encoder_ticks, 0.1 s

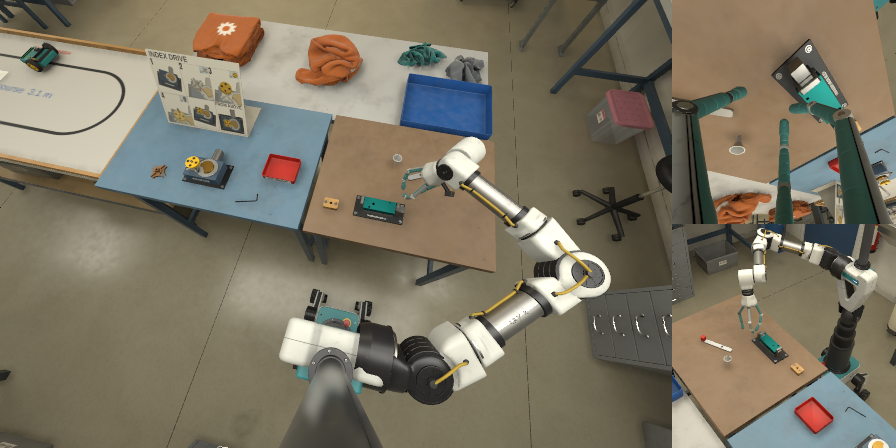R joints 112 50 -101 106 108 -72 -55, 617 -158 957, 7 31 -95, -32 91 28, 52, tips 0 -67 199, 13 8 200, -13 8 200. Torso joints 284. Base. Camera 112 5 1782, 35 8 -93, 22 -97 -1
3322,2620,902,3253,3278,1227,1425,52,0,-67,199,13,8,200,-13,8,200,284,0,0,2048

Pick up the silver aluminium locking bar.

3322,2626,898,3222,3285,1229,1518,52,0,-67,199,14,8,200,-13,8,200,283,0,0,2048
